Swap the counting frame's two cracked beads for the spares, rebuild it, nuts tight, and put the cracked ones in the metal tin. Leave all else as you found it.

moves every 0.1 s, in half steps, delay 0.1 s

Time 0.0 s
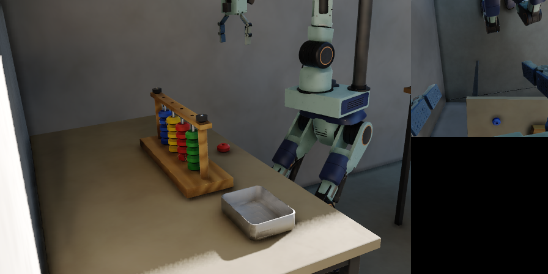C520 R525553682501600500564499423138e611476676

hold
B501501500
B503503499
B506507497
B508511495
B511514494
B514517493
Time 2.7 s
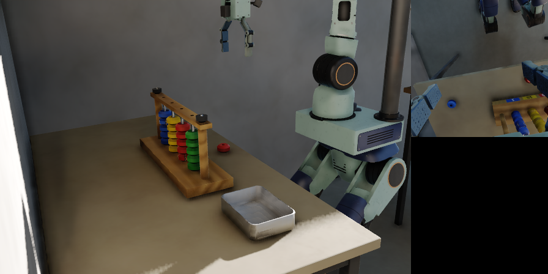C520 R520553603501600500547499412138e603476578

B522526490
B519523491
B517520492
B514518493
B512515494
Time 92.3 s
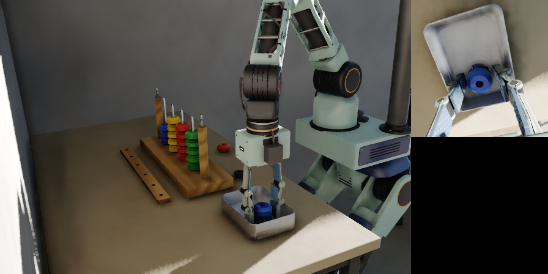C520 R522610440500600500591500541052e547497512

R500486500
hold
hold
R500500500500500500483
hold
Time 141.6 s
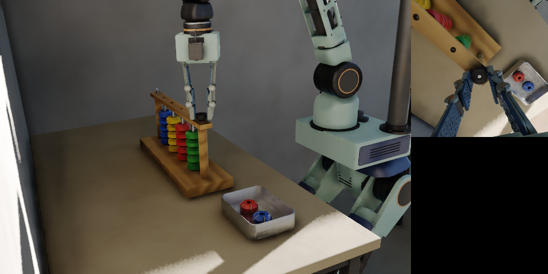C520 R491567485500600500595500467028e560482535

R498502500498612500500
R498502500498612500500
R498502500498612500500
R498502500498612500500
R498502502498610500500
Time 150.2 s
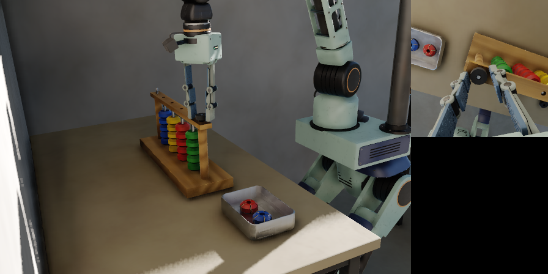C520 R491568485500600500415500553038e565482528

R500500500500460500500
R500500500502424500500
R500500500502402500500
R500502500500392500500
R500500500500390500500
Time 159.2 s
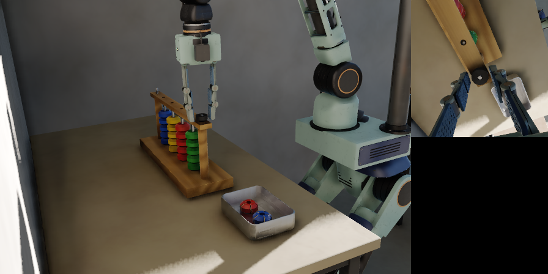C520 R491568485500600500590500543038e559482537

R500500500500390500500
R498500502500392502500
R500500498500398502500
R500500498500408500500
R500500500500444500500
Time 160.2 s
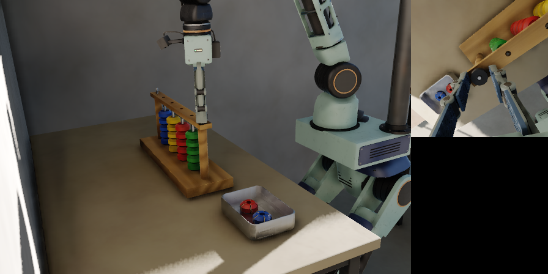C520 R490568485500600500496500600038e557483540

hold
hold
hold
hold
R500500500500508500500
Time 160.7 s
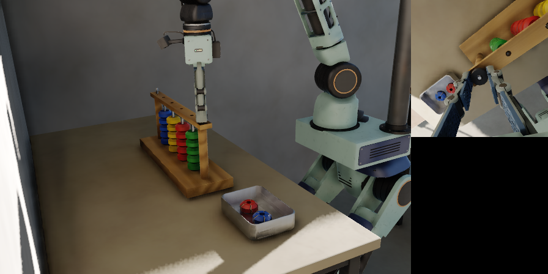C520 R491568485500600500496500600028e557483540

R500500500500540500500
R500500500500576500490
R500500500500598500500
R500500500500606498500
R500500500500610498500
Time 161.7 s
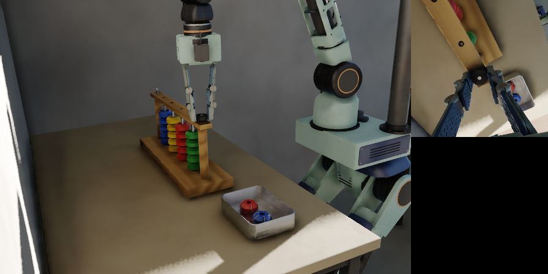C520 R491568485500600500600500497028e560482536

R498500500498610500500
R498500500498610500500
R498500500498610500500
R498500500498610500500
R498500500498610500500
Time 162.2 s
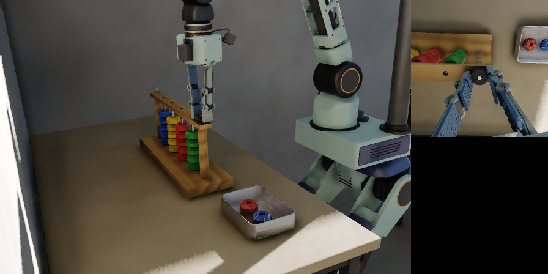C520 R491568485500600500548501412028e562482533

R496500500498612500500
R496500500498612500500
R496500500498612500500
R498500502498610500500
R498500502498610502500
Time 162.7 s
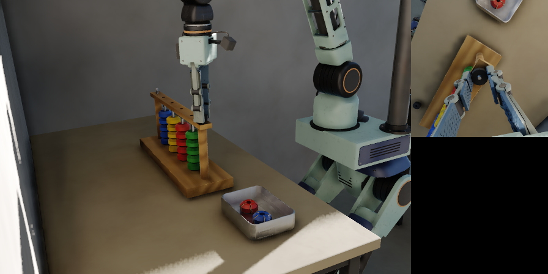C520 R491568485500600501457501410028e563482531

R498500502498612502500
R498500502498610502500
R498500502498610502500
R498500502500610502500
R498500502500604502500
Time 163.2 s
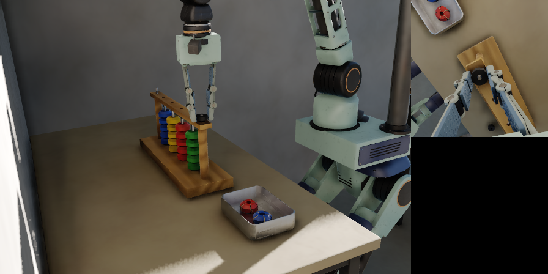C520 R491568485501600500400501491028e564482529

R498500502500592502510
R500500502500554502500
R500500502500520500500
hold
R500500500502494500500
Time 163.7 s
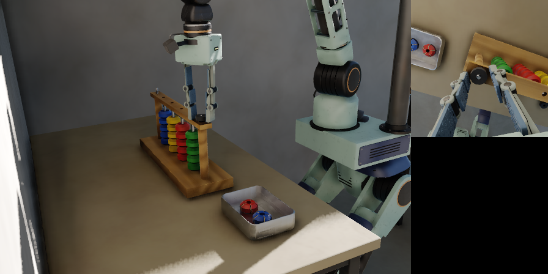C520 R491568485500600500415500553038e565482528

R500500500502464502500
R500500498500432500500
R500500500500408500500
R500500500500396500500
R500500500500392500500
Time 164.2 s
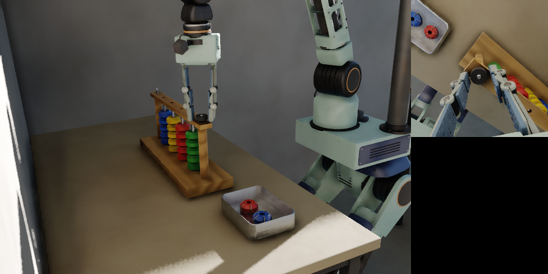C520 R490568485500600500401500510038e565482529

R500500500500392500500
R500500500500390500500
R500500500502390500500
R500500500502390500500
R500500500500392500500
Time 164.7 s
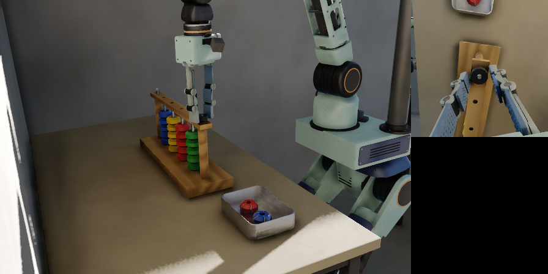C520 R491568485500600500440500420038e563482531

R500500500500390500500
R500500500500390500500
R500500500500390500500
R500500500500390500500
R500500500500390500500
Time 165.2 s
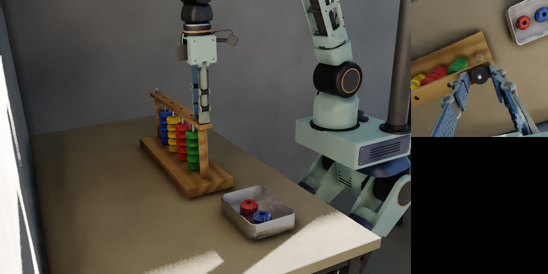C520 R491568485500600500548500412038e562482534

R500500500500390500500
R500500500502390502500
R500500500502390502500
R500500500500390500500
R498500500500392500500
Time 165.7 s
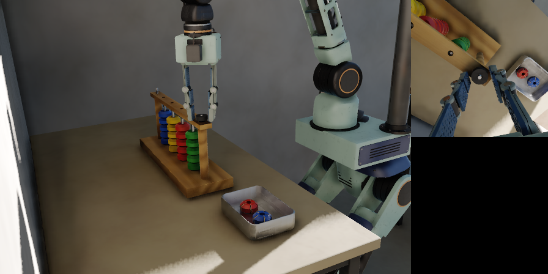C520 R491568485500600500600500497038e560482536

R500500500500390500500
R502502500500392500500
R500500500500402500500
R500500500500418500500
R500500500500452500500
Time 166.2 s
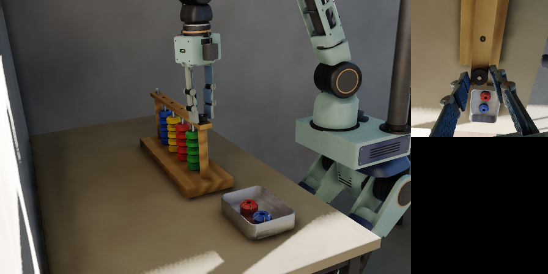C520 R491568485501600500565500576038e559482538

R500500500500484502500
hold
hold
R500500500500496500500
R500500500500490498500
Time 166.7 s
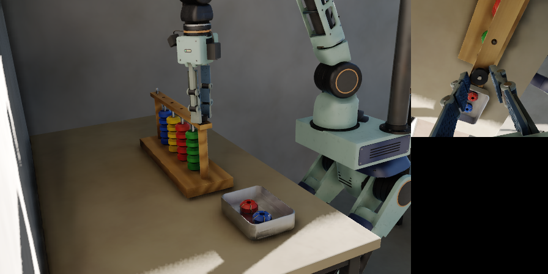C520 R491568485500600500547500589038e559482538

R500500500500488498500
R500500500500490500500
hold
R500500500
hold
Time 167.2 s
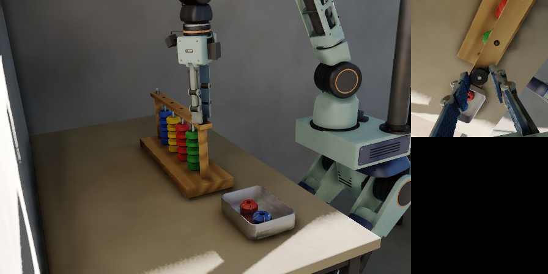C520 R491568485500600500539500592038e558482538

R500500500500500500462
hold
hold
hold
hold
hold
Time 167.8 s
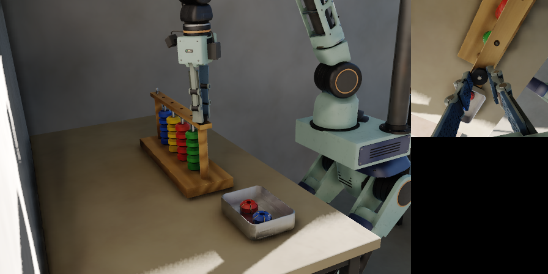C520 R491568485500600500539500592028e558482538

R500500500500520500500
R500500500500556500500
R500500500500586500500
R500500500500602500500
R500500500500610500500
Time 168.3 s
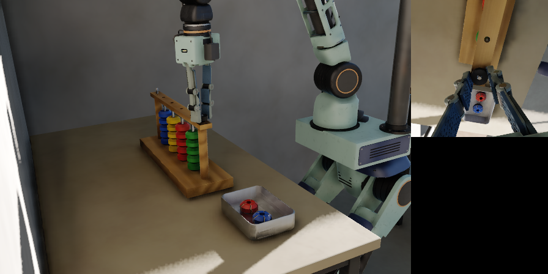C520 R491568485500600500570500572028e559482537

R500500500500610500500
R500500500500610500500
R498500500498610500500
R498500500498610500500
R498500500498610500500
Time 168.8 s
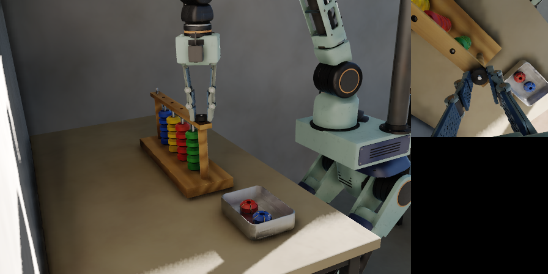C520 R491569485500600500597500476028e561482535

R498500500498610500500
R498500500498610500500
R498500500498612500500
R498500500498610500500
R498500500498610500500
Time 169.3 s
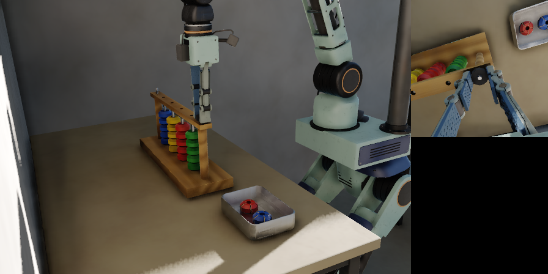C520 R491569485500600500528501404028e562482533

R498500500498610500500
R498500502498610500500
R498500502498610502500
R498500502498608502500
R498500502498602502500
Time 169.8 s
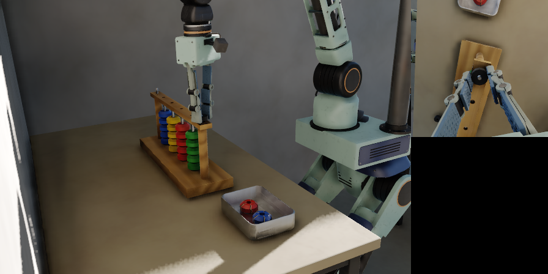C520 R491569485500600501424501435028e564482530

R498500502498590502500
R498500502498576502500
R498500502498562502500
R498500502500550502500
R498500502500540502500
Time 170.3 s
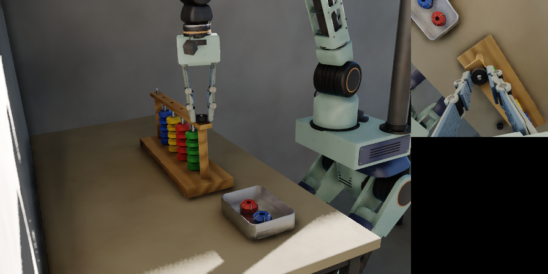C520 R491569485501600500400501502028e565482528

R498500502500530502500
R498500502500520502500
hold
R500500502500506500500
hold
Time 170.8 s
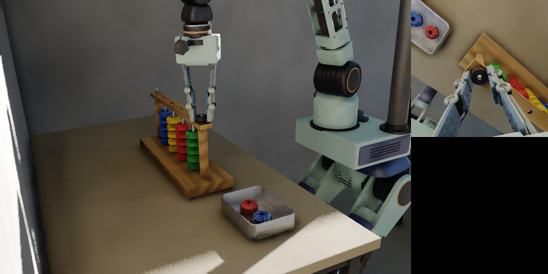C520 R491569485500600500402500520028e565482528

hold
R498500502500502500514
hold
hold
hold
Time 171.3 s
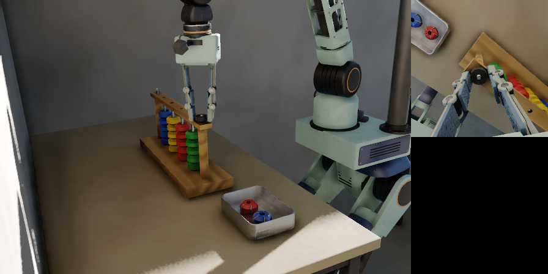C520 R490569485500600500402500521042e565482528

R502490500
R502470500
R500454502500496500500
R500448504500492500500
R497456525500478500500
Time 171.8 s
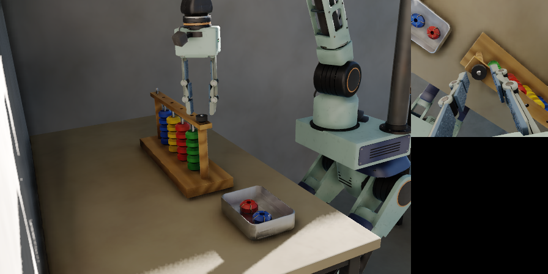C520 R491562486500600500402500520042e566481529

R495476557500460500500
R492498590502446500500
R491510608502436500500
R489518616500434500500
R488524620500436500500
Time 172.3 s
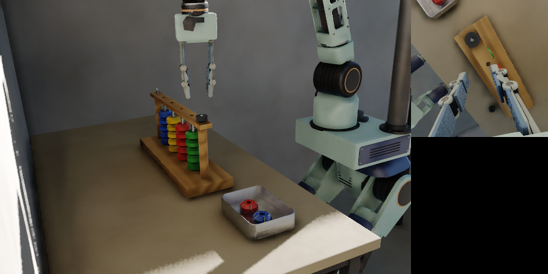C520 R489559506500600500403500475042e570478539

R490528620502436500500
R489532616502436500500
R489536616502436502500
R491542614502434502500
R493554608502430500500
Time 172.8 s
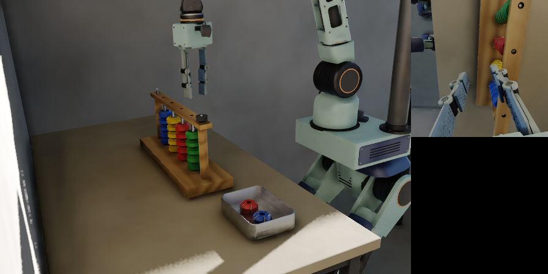C520 R486567538499600499435499424042e571478545

R492566602502428500500
R491578592502426500500
R493590577502424500500
R495598559502426502500
R496600539502432502500
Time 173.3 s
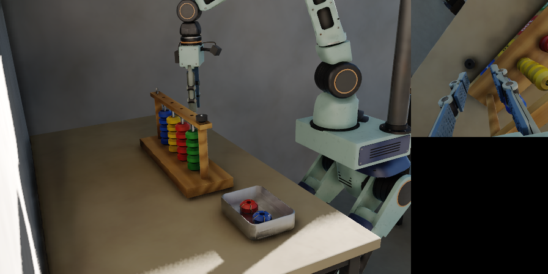C520 R483588563500600499498499400042e559481549

R499588522502446502500
R499566510502462502500
R500536502502478502500
R500514500
R500502500500498500500
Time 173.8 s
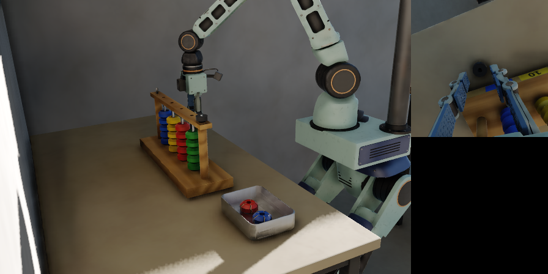C520 R483606567500600500535500406042e552484550

hold
hold
R500504498500506500500
R500510498500514500500
R500518500500518500500
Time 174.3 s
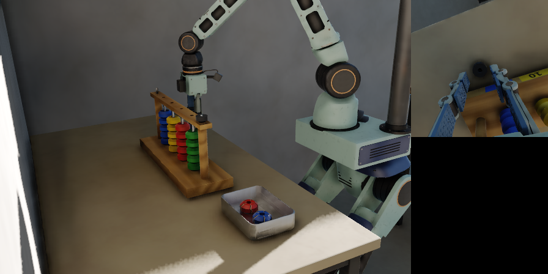C520 R483606567500600500534500406042e552484550

R500524500500520500500
R502530500500514500500
R502532500500506500500
R500520500
hold
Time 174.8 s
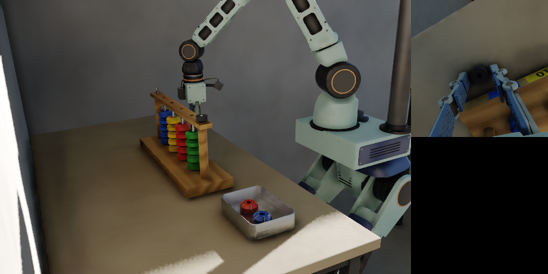C520 R483614567500600500521500402042e547487550

hold
R500500500500500500478
hold
hold
hold
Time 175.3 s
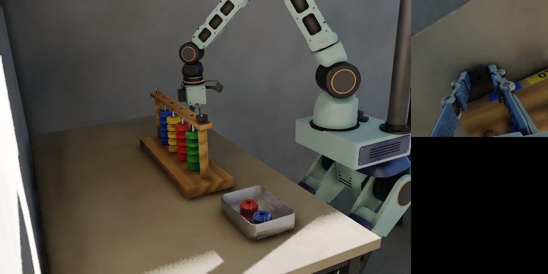C520 R483614567500600500521500402028e547487550

hold
hold
hold
hold
R500480500500494500500
R500456500500484500500
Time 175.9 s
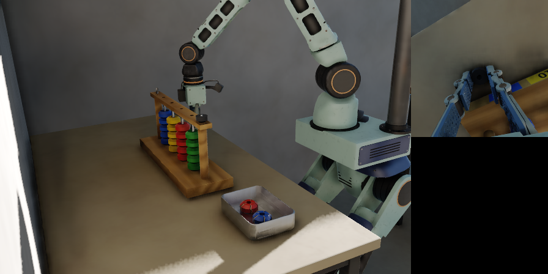C520 R483613567500600500522500403028e548486550

R498430500500458500500
R494414501500428500500
R490404499500412500500
R486404498502408498500
R480404498502404498500
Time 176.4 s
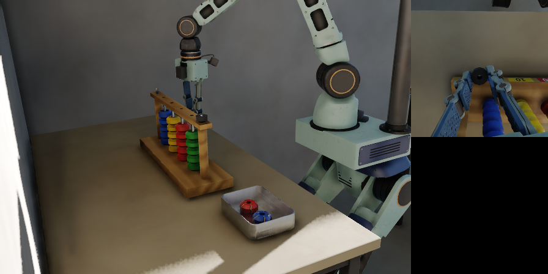C520 R482592567499600499571500430028e557482552

R473408497500402498500
R465412496500404500500
R455418497500404500500
R447422496500404500500
R439428495500404500500
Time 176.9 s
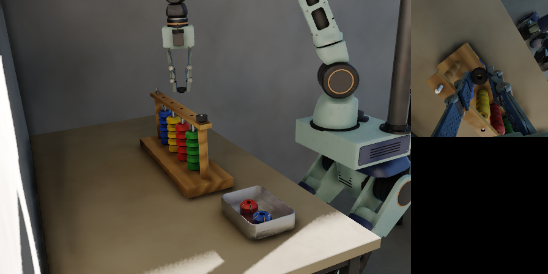C520 R471565566500600500597500523028e556482554

R433438492502408500500
R429448494502416500500
R441462495500436500500
R459478497498458500500
R480490498500480500500
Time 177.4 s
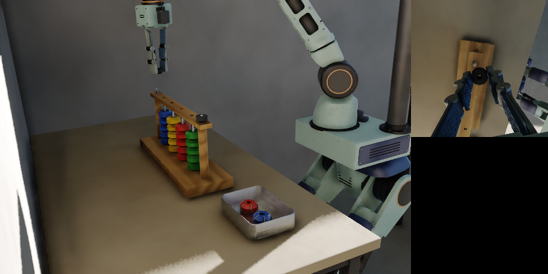C520 R455552565501600500562500579028e542491558

R494500499500494500500
hold
hold
R498516500
R498534498
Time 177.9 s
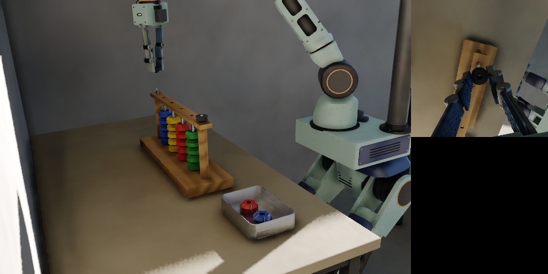C520 R454552565500600500559500580028e541491558

R498548496
R500550496
R500540498
R500524500
R500516502
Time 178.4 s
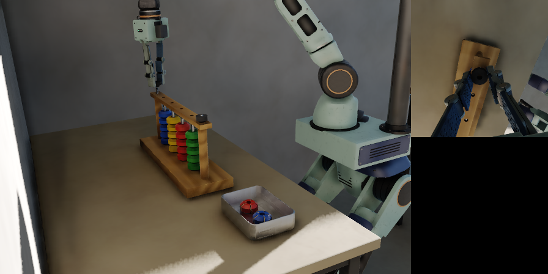C520 R454564564501600500560500580028e541491558

R500516500
R500516500
R500514500
R500510500
hold
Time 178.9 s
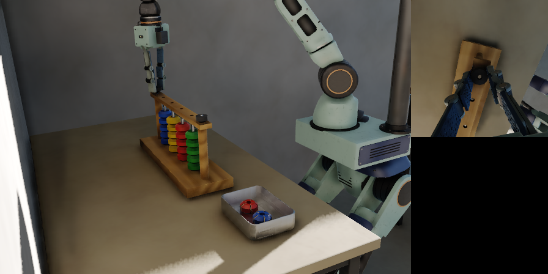C520 R454567564500600500560500580028e541491558

hold
R500502500500540500500
R500502500500582500500
R500502500500600500500
R498502500500606500500
R498502500500610500500
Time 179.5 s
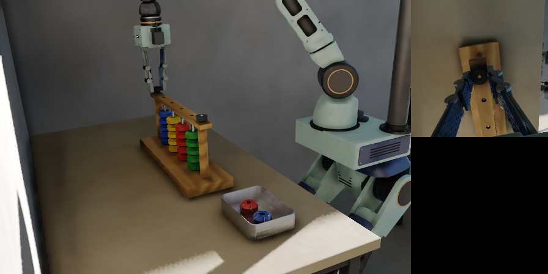C520 R454567564500600500594500533028e541491555

R498502500500610502500
R500502500500610502500
R500502500500612500500
R498502500500610502500
R498502500500610502500
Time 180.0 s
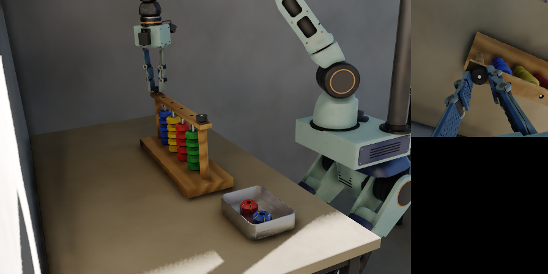C520 R454568564500600500576499435028e540491550

R498502500500610502500
R500502500500610502500
R500502500500610502500
R500502500500610500500
R498502500500610500500
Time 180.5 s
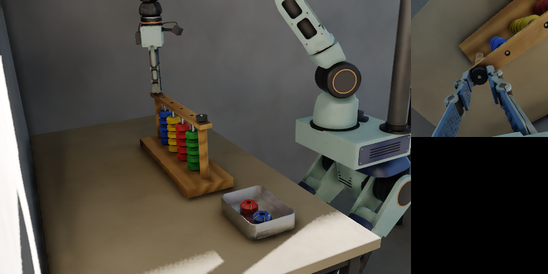C520 R454568564500600500482500402028e540492546

R500500500500610502500
R500500500500610502500
R500500500498612502500
R500500500498610502500
R500500500500610502500
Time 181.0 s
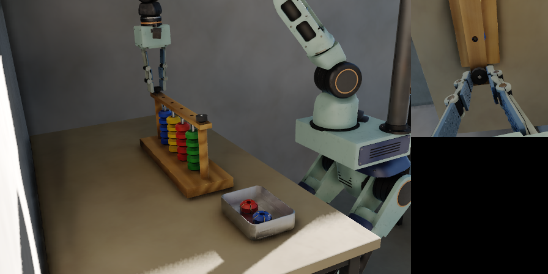C520 R454568564500600500410500456028e539493542

R500500500500610502500
R500500500500610502500
R500500500500610502500
R500500500500608504500
R500500500500604504500
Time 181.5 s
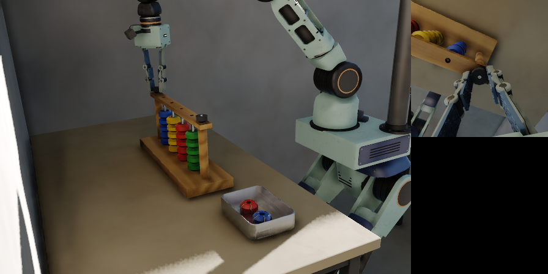C520 R454568564501600500423501564028e537495536

R500500498500592502510
R500500498502556500500
hold
hold
R500500502500492502500
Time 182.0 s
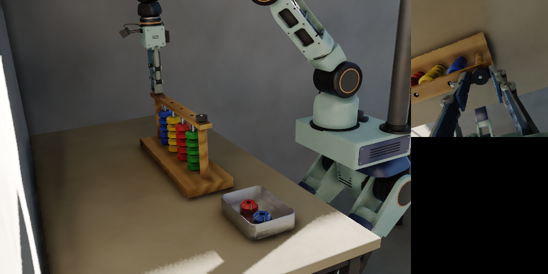C520 R454568564501600500467500594038e536496533

R500500500500460500500
R500498500500424500500
R498500500500402500500e506494513
R500500502500392500500
R500500500502390498500
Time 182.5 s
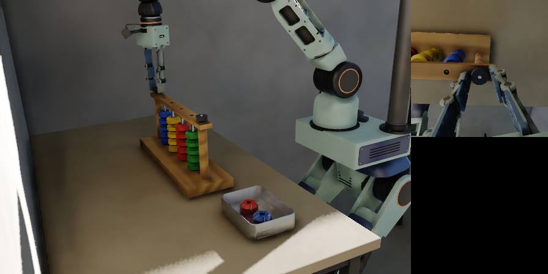C520 R454568564500600500419500559038e537495536

R500500502502392500500
R500500500500390500500
R500500500500390498500
R500500500500390498500
R500500500500390500500
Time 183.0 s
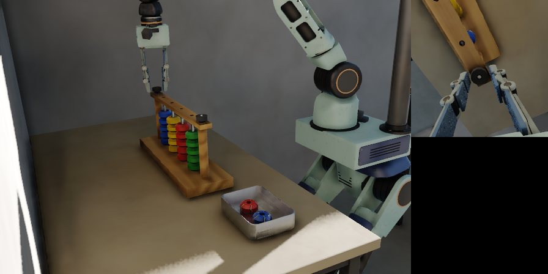C520 R454568564500600500408500461038e539493542

R500500502500388500500
R500500500502390500500
R498500498502390500500
R500500500500390500500
R500500502500390498500
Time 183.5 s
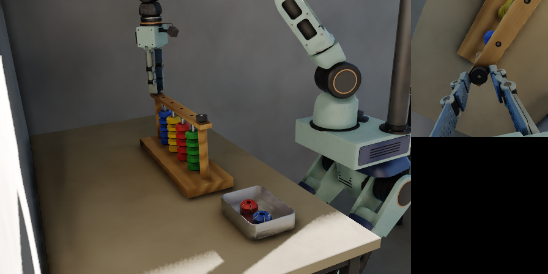C520 R454568564499600500488500401038e540491547

R500500500500390498500
R500500500500390500500
R500500500500390500500
R500500500502390500500
R500500500502390500500
